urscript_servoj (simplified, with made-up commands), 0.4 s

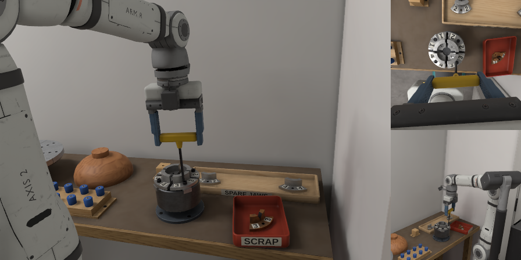R joints 10 -10 114 0 76 -19, 392 -59 201, 0 -1 -100, 16 -99 0, 81. Torso joints 396. Camera -198 -310 438, 89 32 -32, 31 -95 -8
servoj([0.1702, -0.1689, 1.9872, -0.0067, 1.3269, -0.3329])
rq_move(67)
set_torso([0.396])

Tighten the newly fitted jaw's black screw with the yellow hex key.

servoj([0.1782, -0.1656, 1.9849, -0.0087, 1.3284, -1.1882])
rq_move(89)
